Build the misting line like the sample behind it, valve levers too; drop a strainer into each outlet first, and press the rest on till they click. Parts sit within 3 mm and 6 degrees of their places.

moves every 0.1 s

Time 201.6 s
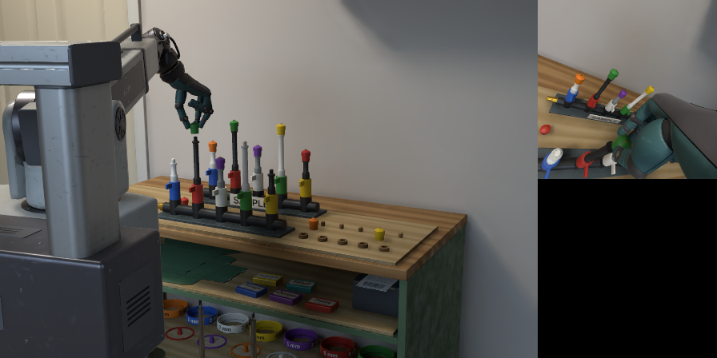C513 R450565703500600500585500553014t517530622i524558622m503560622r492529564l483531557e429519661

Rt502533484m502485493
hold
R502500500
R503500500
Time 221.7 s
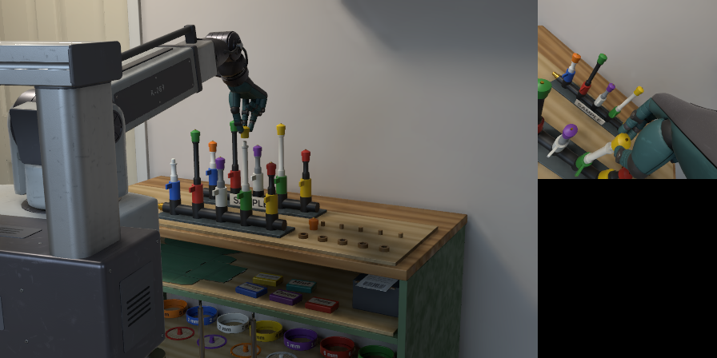C513 R484565685501600500547500588016t515531621i524562623m507563622r492529564l483531556e465520636

R501500501
hold
hold
R500502500501501500500
R500505500502501500500
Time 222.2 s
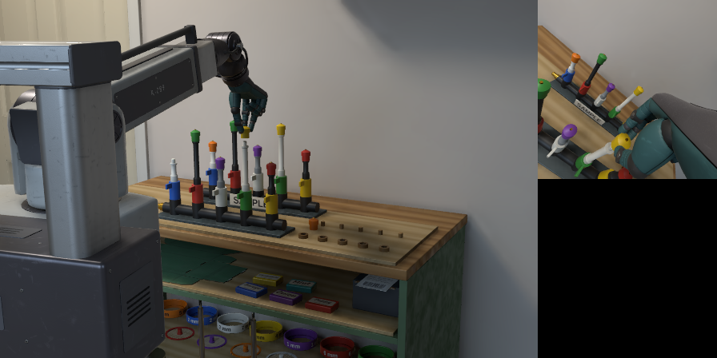C513 R484566685501600501547499588016t515531621i524562623m507563622r492529564l483531556e465520636

R500508500
R500511500
R501512501
R501512501
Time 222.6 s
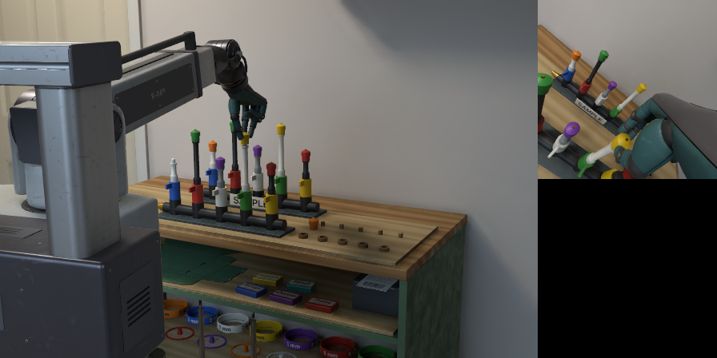C513 R484570685501600502547498588016t515531621i524562623m507563622r492529564l483531556e464524635

R501511501
R501513500500500501500
R501513501
hold
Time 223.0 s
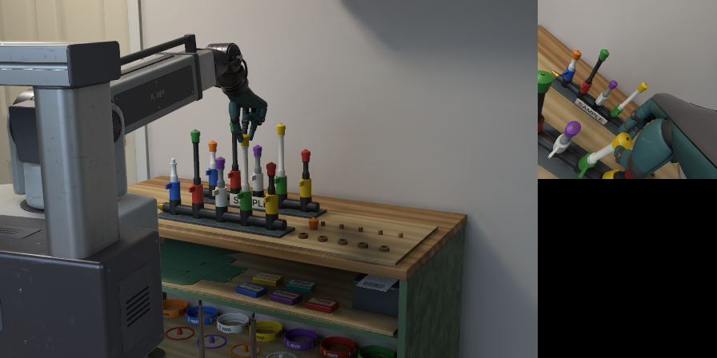C513 R484571685500600503547497588016t515531621i524562623m507563622r492529564l483531556e465525635

R501512501
hold
R501511501t503523491i498488497m499488496
R501507501t501508498i499496499m500496499r500500499
R501503500t500499500i500501500m500501500r500500501
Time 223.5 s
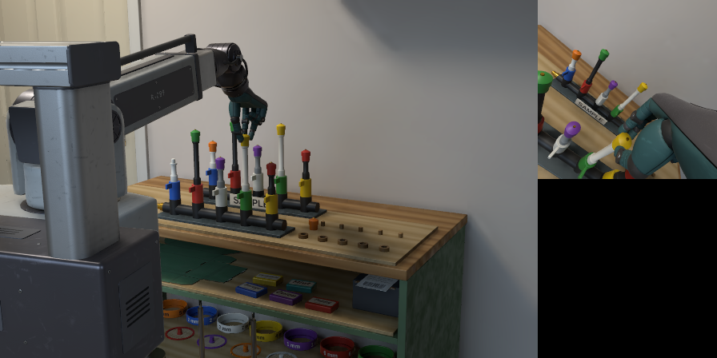C513 R484571686500600503547498588017t515531621i524562623m507563622r493529564l483531556e465525636

R501500500r499500500
R500498500i500501500m500501500r500500499
R500496500t500500499i500501500m500501500r500500499
R501496500t500498500i500504500m500503500
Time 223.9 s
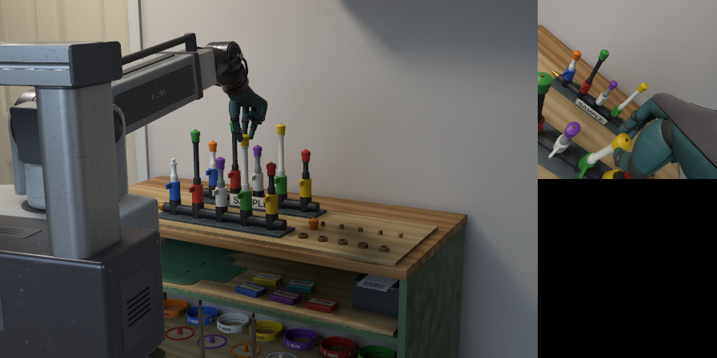C513 R484570685500600502547498588021t515528621i524564623m507565622r493529564l483530556e465524635

R501493501t500494500i500508499m500508500r500500503l500500502
R501490501t500493501i500508500m500508501r499501507l500500508
R501486501r499501505l500500507
R503485500500499500500i500503500r499500503l499501509
